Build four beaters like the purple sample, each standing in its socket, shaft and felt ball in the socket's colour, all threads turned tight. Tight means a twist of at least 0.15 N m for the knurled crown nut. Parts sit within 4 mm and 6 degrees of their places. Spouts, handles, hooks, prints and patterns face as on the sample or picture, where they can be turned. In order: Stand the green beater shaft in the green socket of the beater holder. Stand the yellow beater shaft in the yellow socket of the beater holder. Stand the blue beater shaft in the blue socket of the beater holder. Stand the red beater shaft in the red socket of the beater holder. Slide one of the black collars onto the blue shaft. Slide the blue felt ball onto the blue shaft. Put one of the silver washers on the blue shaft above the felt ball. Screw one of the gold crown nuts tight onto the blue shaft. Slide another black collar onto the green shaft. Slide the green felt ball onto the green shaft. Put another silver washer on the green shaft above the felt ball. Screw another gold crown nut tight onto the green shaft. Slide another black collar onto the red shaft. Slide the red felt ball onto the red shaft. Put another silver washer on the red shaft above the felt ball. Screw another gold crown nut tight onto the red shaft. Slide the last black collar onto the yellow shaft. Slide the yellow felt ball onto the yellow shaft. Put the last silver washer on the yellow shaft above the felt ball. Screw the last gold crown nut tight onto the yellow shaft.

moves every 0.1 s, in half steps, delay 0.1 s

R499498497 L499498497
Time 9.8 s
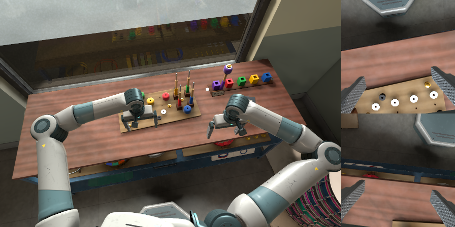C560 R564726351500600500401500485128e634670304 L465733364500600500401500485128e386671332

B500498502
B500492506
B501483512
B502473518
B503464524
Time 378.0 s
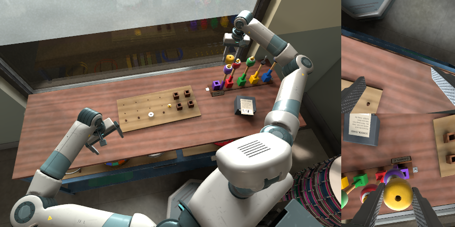C560 R594718467499600500401499513051e654675408 L425733342500600500422500438128e396671262

R649480526
R650486529
R650492530
R648500534501498498500
R647508538
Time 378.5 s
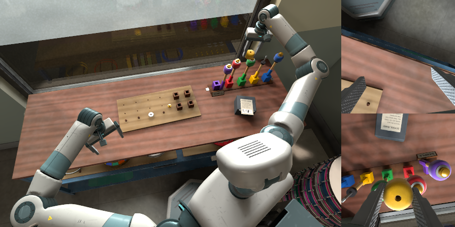C560 R627716474499600500401499512051e664673401 L425733342500600500422500438128e396671262

R638518543
R628526547
R602530546
R573528538
R541520525
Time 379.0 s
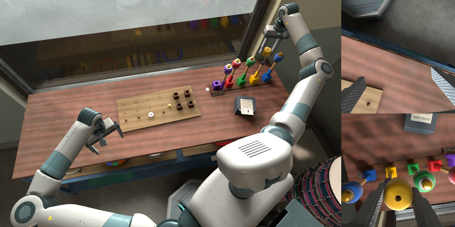C560 R649720482499600500401499512051e663673401 L425733342500600500422500438128e396671262

hold
hold
hold
hold
hold
hold
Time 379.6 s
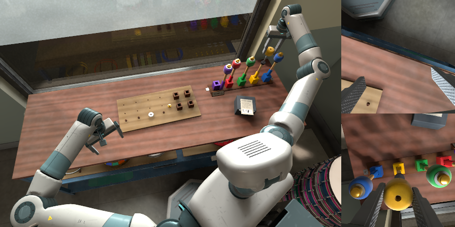C560 R653723485500600500401500512051e662673402 L425733342500600500422500438128e396671262

R499496497
R497494497
R495494496
hold
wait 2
R498506495
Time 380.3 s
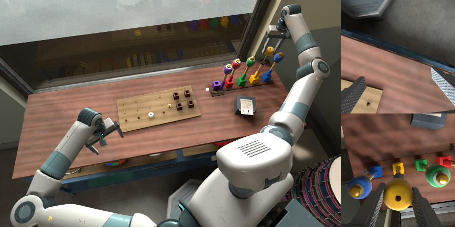C560 R652722485500600500401500512051e662673402 L425733342500600500422500438128e396671262

R499516493
R499520493
R500520496
R500522496
R500528496
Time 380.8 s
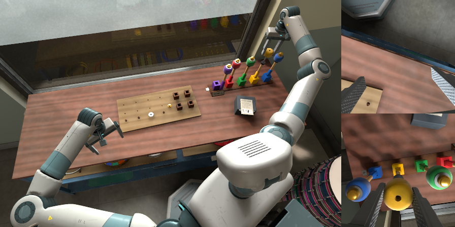C560 R652726485500600500401500512051e663674401 L425733342500600500422500438128e396671262

R500542496
R500554496
R499556497
R502550496
R501536498
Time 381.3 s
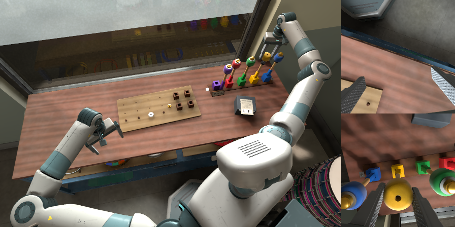C560 R652736485500600500401500512051e664676400 L425733342500600500422500438128e396671262

R499522497
R500510496
hold
hold
hold
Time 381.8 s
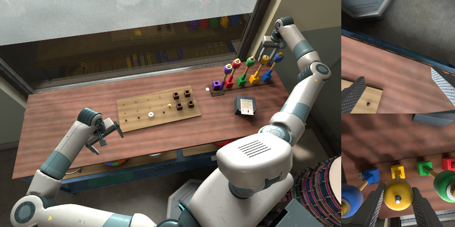C560 R652739484500600500401500512051e665677400 L425733342500600500422500438128e396671262

hold
R499500497500500500518
hold
hold
R499496497
hold
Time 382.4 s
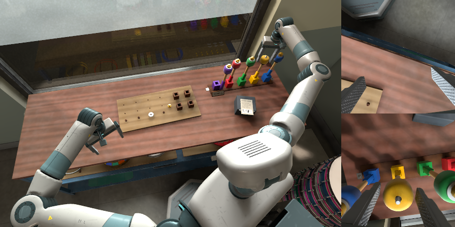C560 R652740485500600500401500512069e665677400 L425733342500600500422500438128e396671262

hold
hold
R497494475
R492492449
R481490413
R464490386499500502482
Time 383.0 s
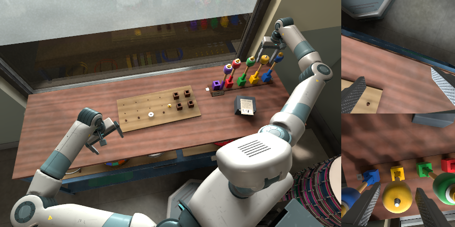C560 R651739481500600501401500512069e670675395 L425733342500600500422500438128e396671262

R435494379
R408500385
R386506402
R374510417
R365514428
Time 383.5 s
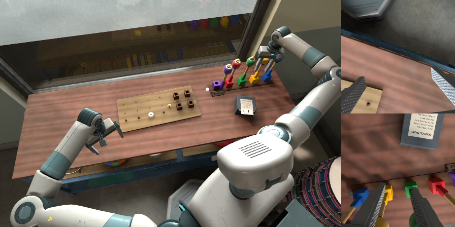C560 R637739460500600501401500512051e679669386 L425733342500600500422500438128e396671262

R361516437
R358516445
R357518448
R355520452
R356520457
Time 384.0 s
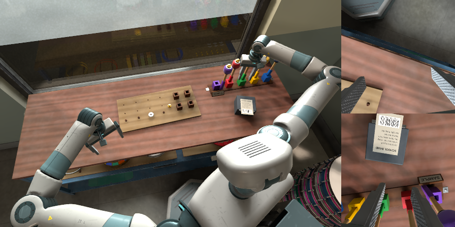C560 R609743449500600500401500512051e672674393 L425733342500600500422500438128e396671262

R357520459
R356522461500498500500e414534569
R355522463
R355522463
R355522463
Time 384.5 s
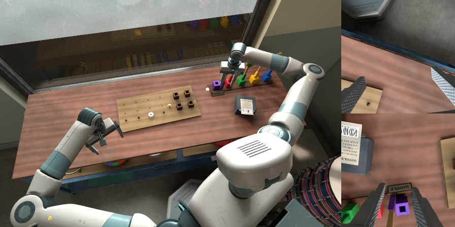C560 R581748442500600500401500511051e656682406 L425733342500600500422500438128e396671262

R355524463
R356524466
R356524466
R356526466e370536544
R356526466
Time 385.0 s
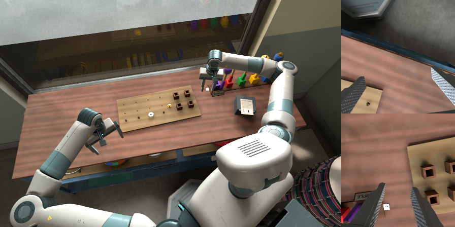C560 R552753435500600500401500511051e632691417 L425733342500600500422500438128e396671262

R356528466
R356528466
R357528464
R359528464
R360530463
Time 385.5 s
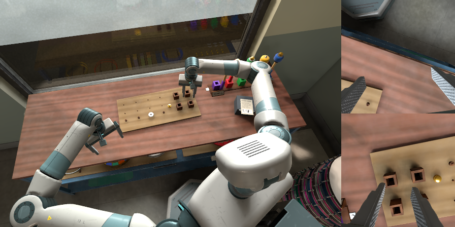C560 R524759429501600500401501511051e605697422 L425733342500600500422500438128e396671262

R360532463
R360534463
R361536461
R363540460
R366542458
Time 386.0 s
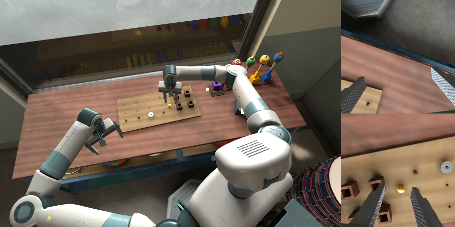C560 R496766422501600500401501511051e578702419 L425733342500600500422500438128e396671262

R370546458
R379548462
R405544468
R432538477
R463524485
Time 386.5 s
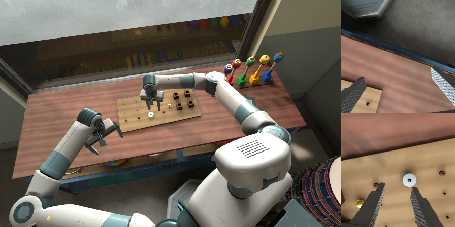C560 R470776415501600500401501511051e555706411 L425733342500600500422500438128e396671262

hold
hold
hold
hold
hold
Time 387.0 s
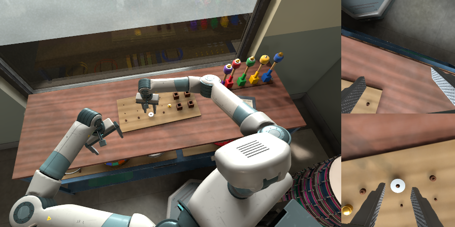C560 R468778414500600500401500511051e553707410 L425733342500600500422500438128e396671262

hold
R504500502
R507500503
hold
R506498500
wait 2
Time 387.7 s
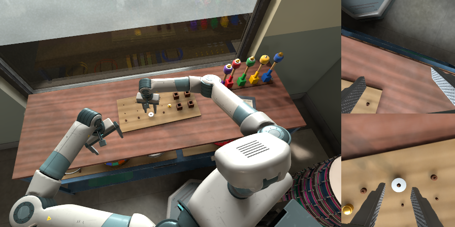C560 R469778414500600500401500511051e554707410 L425733342500600500422500438128e396671262

R500516500
R499534502
R499548502
R500548500
R502538501
R503528499 L503498499
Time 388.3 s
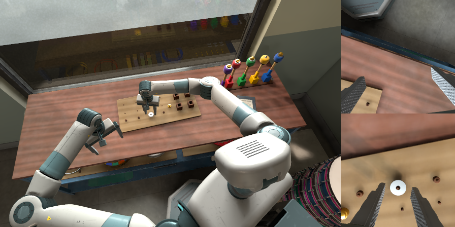C560 R468785414500600500401500511051e553710409 L425733342500600500422500438128e396671262

R503516499
R503510499
hold
hold
hold
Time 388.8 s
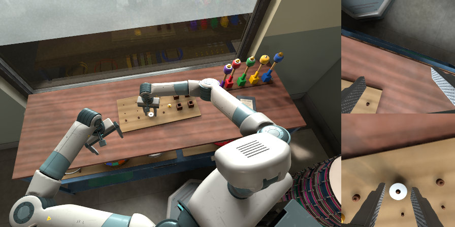C560 R468788414500600500401500511051e553712408 L425733342500600500422500438128e396671262

R503498499500500500460
R503498499500500500460
R503498499500500500460
R503498499500500500490
R503498499499500502490
R503498499499500502490
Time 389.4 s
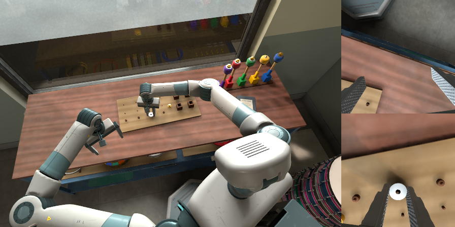C560 R468788414500600500401500511032e553712408 L425733342500600500422500438128e396671262

hold
hold
hold
hold
R504474500
R513450501
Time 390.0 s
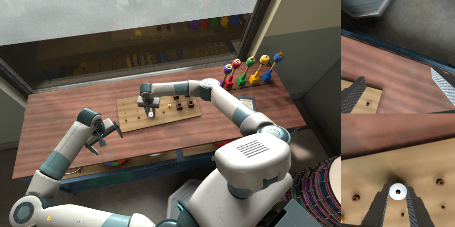C560 R468788414500600500401500511032e554712408 L425733342500600500422500438128e396671262

R539422505
R573408510
R604406516
R624412520
R633420524
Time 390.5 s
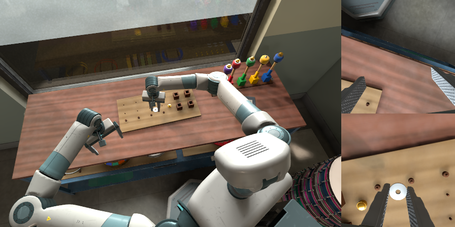C560 R484770417499600501401499511032e568704416 L425733342500600500422500438128e396671262

R637428525499500497500
R638432526
R640434529
R641436531
R642438532
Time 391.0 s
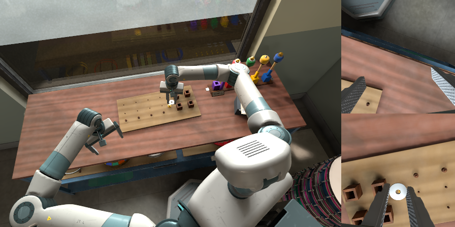C560 R508758422499600501401499511032e594697422 L425733342500600500422500438128e396671262

R644442534
R644444534
R641444536
R640446537
R639446539
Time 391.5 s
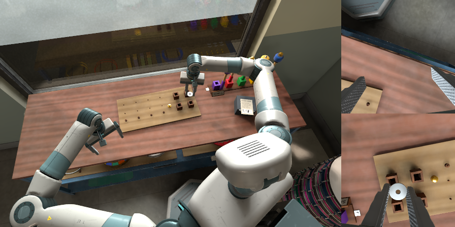C560 R536748429499600500401499511032e621690421 L425733342500600500422500438128e396671262

R641448542
R641450542
R640450544
R640452544
R639452546
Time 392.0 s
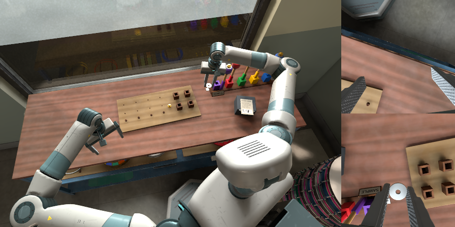C560 R564738438499600500401499511032e645682413 L425733342500600500422500438128e396671262

R638454547
R639456550
R639458552
R638460554
R637462556
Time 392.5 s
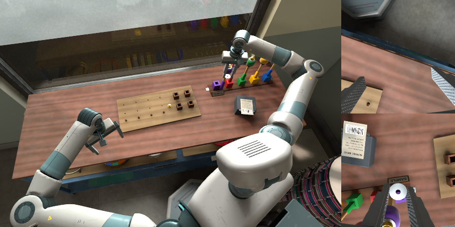C560 R591730449499600500401499511032e662676402 L425733342500600500422500438128e396671262

R637464560
R637468562
R636470564
R635474566
R634478569
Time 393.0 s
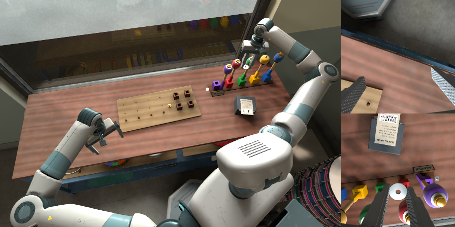C560 R618724461499600499401499511032e670673395 L425733342500600500422500438128e396671262

R632484573
R631492577
R623502580
R612512580
R590520571
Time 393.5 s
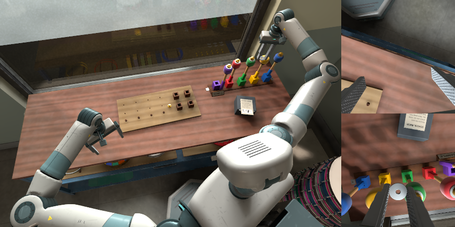C560 R644723477499600499401499511032e668673397 L425733342500600500422500438128e396671262

R566522555
R538516533
hold
R505500504
hold
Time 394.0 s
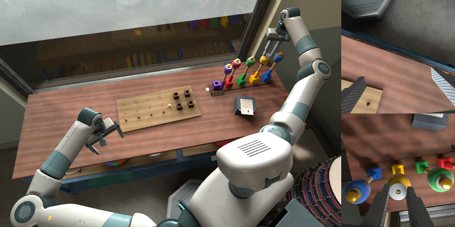C560 R653726484500600500401500511032e664674401 L425733342500600500422500438128e396671262

hold
hold
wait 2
R495496496
hold
R495496496
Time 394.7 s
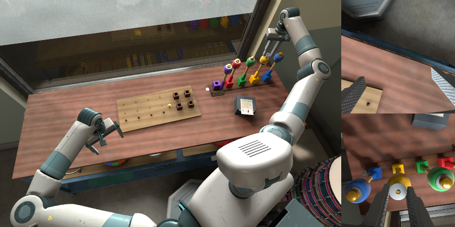C560 R652726484500600500401500511032e663674401 L425733342500600500422500438128e396671262

hold
hold
hold
R500500496
R500502496
R500506496
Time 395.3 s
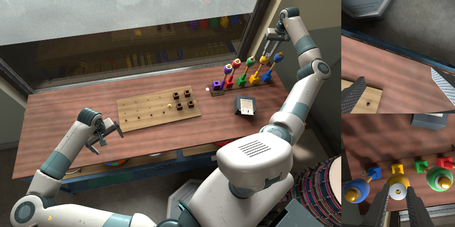C560 R652727484500600500401500511032e663674401 L425733342500600500422500438128e396671262

R500510496
R500512496
R502516496
R502514496
R500514496
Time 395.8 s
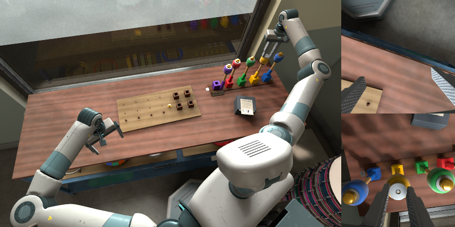C560 R652729484500600500401500511032e664675401 L425733342500600500422500438128e396671262

hold
hold
hold
hold
R501498498
R501498498500500500518
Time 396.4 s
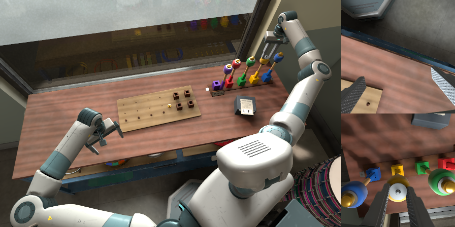C560 R652731484500600500401500511032e664675400 L425733342500600500422500438128e396671262

hold
hold
hold
hold
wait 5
R498488473
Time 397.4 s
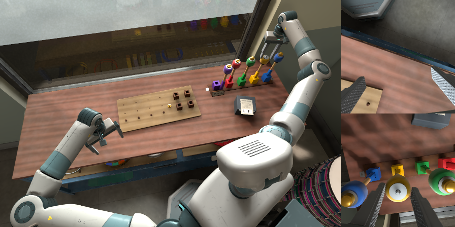C560 R652731484500600500401500511050e664675400 L425733342500600500422500438128e396671262

R492482449
R470480421
R442488403500500500490
R411502399
R389514407
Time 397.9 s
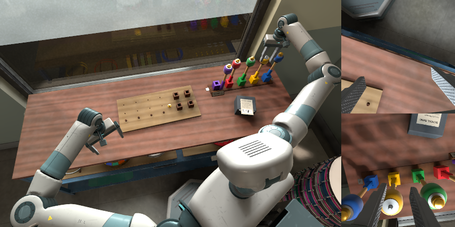C560 R643729469501600501401501511040e674671391 L425733342500600500422500438128e396671262

R373524418
R367530429
R365534434
R363536438
R360536441
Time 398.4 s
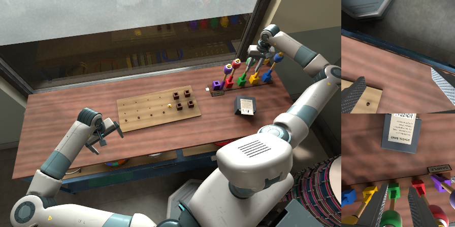C560 R620735457501600500401501511040e674672391 L425733342500600500422500438128e396671262

R358536447
R358538451
R359538454
R361540454499498502500e427526559
R360540456
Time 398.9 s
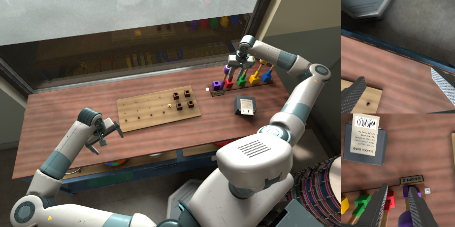C560 R592743448501600500401501511040e663680401 L425733342500600500422500438128e396671262

R359540460
R356540461
R356542466
R356542466
R358544468
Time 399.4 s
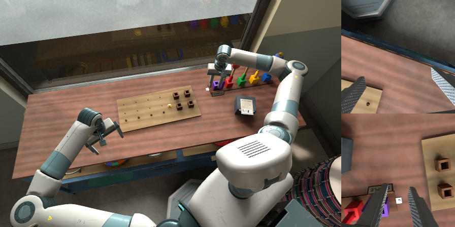C560 R564752441500600500401500510040e644686413 L425733342500600500422500438128e396671262

R359544469
R359544471
R358544473
R359546475
R358548477
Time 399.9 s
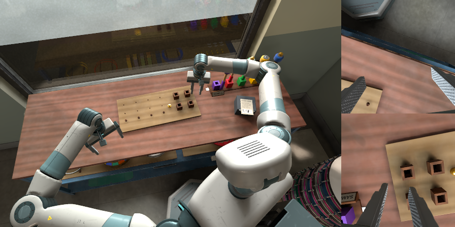C560 R536761436500600499401500510040e619695420 L425733342500600500422500438128e396671262

R360552478
R360552478
R366554480
R376554482
R401550484
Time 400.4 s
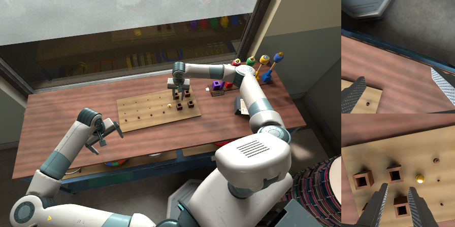C560 R508772433501600499401501510040e592703421 L425733342500600500422500438128e396671262

R430540487
R460526492
hold
hold
hold
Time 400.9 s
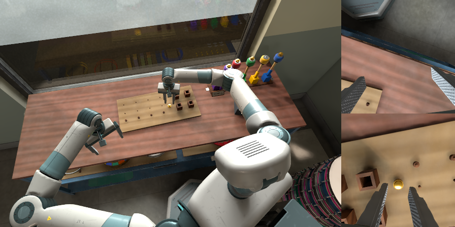C560 R499778431500600500401500510040e583706419 L425733342500600500422500438128e396671262

R501498498
hold
hold
hold
R504498500
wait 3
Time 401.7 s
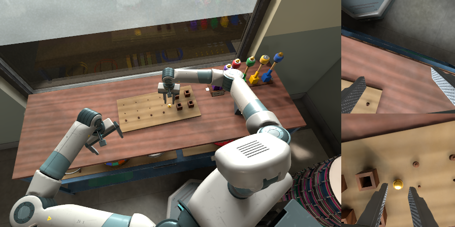C560 R499778431500600500401500510040e584706419 L425733342500600500422500438128e396671262

hold
R500520500
R500540500
R500556500
R500556500
R502544501
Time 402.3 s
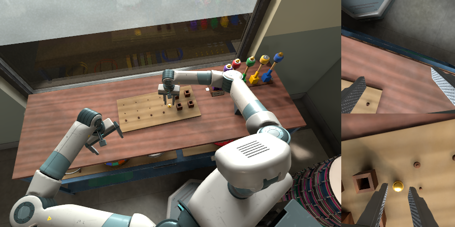C560 R499784432500600500401500510040e583709418 L425733342500600500422500438128e396671262

R501532498
R503520499
R501512498
hold
hold
